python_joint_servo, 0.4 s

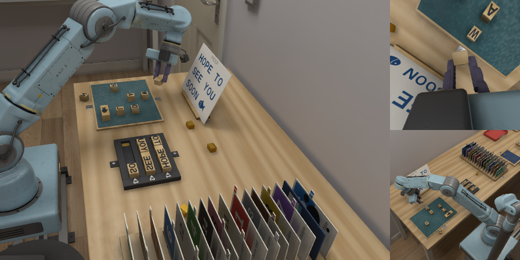R joints -26 46 5 63 -53 121 124, 558 238 68, -32 -34 -88, -73 69 1, 23. Torso joints 373. Camera 303 -829 632, 27 77 -58, 95 -30 5
arm.servo_j([-0.448, 0.806, 0.094, 1.107, -0.917, 2.106, 2.156])
arm.gripper.move(0.023)
torso.move(0.373)

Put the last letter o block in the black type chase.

arm.servo_j([-0.276, 0.522, 0.189, 1.566, -0.644, 1.505, 2.280])
arm.gripper.move(0.017)
